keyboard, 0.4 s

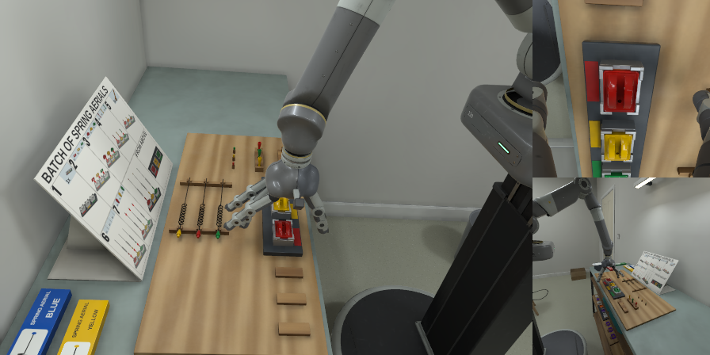R 92 638 674, -3 100 0, -100 -3 -2, 152, tips 0 -92 176, 30 124 157, 0 90 178, -30 125 157. Base. Camera 708, 5 60 80, 100 -8 0

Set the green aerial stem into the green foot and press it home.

> a6 r25 w34 x21 thumb 0 17 0 middle 0 -17 0
